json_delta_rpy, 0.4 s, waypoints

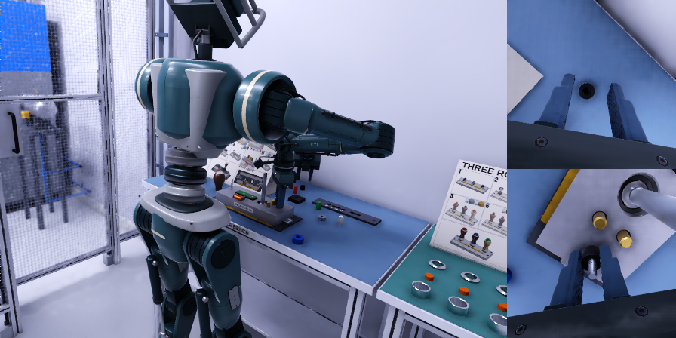R 286 -119 65, -1 0 -100, 63 77 0, 19. L 615 -9 59, 40 24 -89, 52 -85 1, 36. Base. Camera -655 -759 540, 74 60 -30, 65 -76 8

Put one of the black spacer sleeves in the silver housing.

{"right": {"position": {"x": 0.0, "y": 0.0, "z": -4.0}, "rotation": {"roll": 0.4, "pitch": -0.2, "yaw": 0.5}, "grip": 0.01}, "left": {"position": {"x": 0.5, "y": -0.8, "z": 0.9}}, "base": {"forward": -0.7, "left": 0.0, "turn_left": 0.0}}
